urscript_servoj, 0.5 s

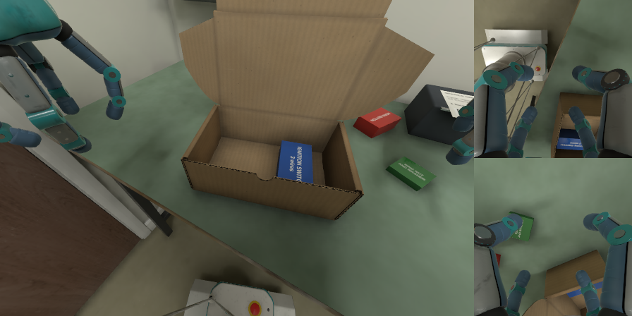R joints 53 67 -56 136 78 -91 -22, 316 -253 930, 1 0 -100, -16 99 0, 88, tips 0 -51 123, 51 0 123, 0 51 123, -50 0 123. L joints 57 55 -56 142 -101 102 140, 279 203 951, 1 3 -100, 69 72 3, 60, tips 0 37 123, 37 0 123, 0 -37 123, -37 0 123. Torso joints 469. Base. Head 8 48. Camera 154 11 1060, 66 9 -74, 14 -99 0
servoj([0.9181, 1.1729, -0.9853, 2.3799, 1.3584, -1.5901, -0.3767]) # right
rq_move(77) # right
set_thumb([0.000, -0.051, 0.123]) # right
set_index([0.051, 0.000, 0.123]) # right
set_middle([0.000, 0.051, 0.123]) # right
set_ring([-0.050, 0.000, 0.123]) # right
servoj([0.9896, 0.9573, -0.9742, 2.4798, -1.7555, 1.7847, 2.4416]) # left
rq_move(134) # left
set_thumb([0.000, 0.037, 0.123]) # left
set_index([0.037, 0.000, 0.123]) # left
set_middle([0.000, -0.037, 0.123]) # left
set_ring([-0.037, 0.000, 0.123]) # left
set_torso([0.469])
set_base([0.000, 0.000, 0.0000])
set_head([0.1397, 0.8372])

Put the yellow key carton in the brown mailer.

servoj([0.7436, 1.4509, -0.9081, 2.2230, 1.4094, -1.4002, -0.4540]) # right
rq_move(76) # right
set_thumb([0.000, -0.050, 0.123]) # right
set_ring([-0.051, 0.000, 0.123]) # right
rq_move(133) # left
set_head([0.1411, 0.8364])
